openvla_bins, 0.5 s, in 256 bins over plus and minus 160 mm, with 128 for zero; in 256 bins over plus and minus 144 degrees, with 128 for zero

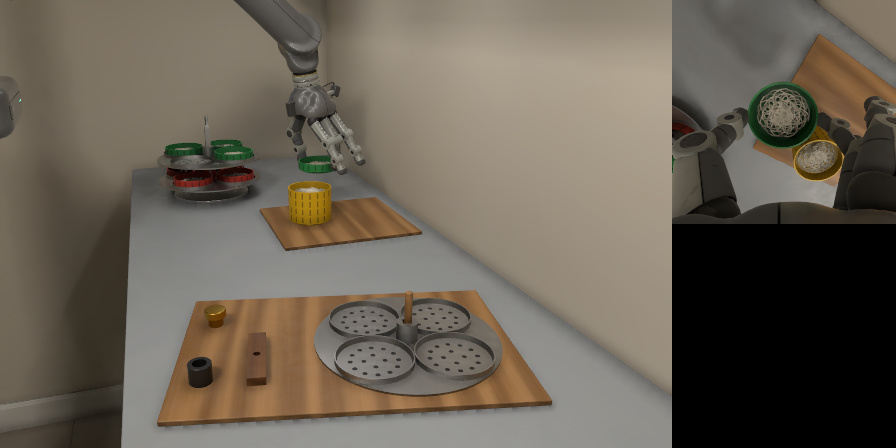R -43 -159 1391, 13 88 45, 71 23 -67, 91, tips 0 -60 176, 30 109 169, 0 54 178, -30 108 169. Base. Camera 434, -1 -94 -33

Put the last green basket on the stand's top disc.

39 92 131 128 122 126 126 128 128 128 128 128 128 128 128 128 128 128 128 128 128 128
